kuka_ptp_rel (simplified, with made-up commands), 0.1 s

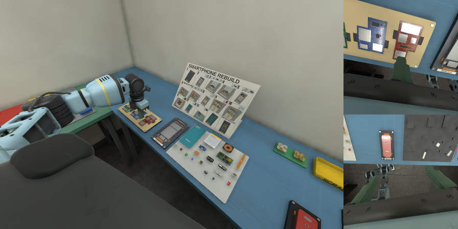R joints 21 117 14 124 120 -86 36, 335 -384 1142, 0 0 -100, 0 -100 0, 110. L joints 82 58 -65 82 76 -88 6, 525 437 888, 0 0 -100, -25 -97 0, 0. Torso joints 458. Base. Head 29 43. Camera 154 40 1380, 64 35 -68, 48 -88 0

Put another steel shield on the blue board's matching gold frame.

R: PTP_REL {A1 0.26, A2 -0.14, A3 -0.13, A4 0.10, A5 -0.05, A6 -0.11, A7 0.03}
L: PTP_REL {A1 -0.02, A2 0.11, A3 0.02, A4 0.22, A5 0.01, A6 -0.01, A7 0.11}
L: GRIP(0.5)
SET_base({forward -0.5, left -2.0, turn_left -0.21})
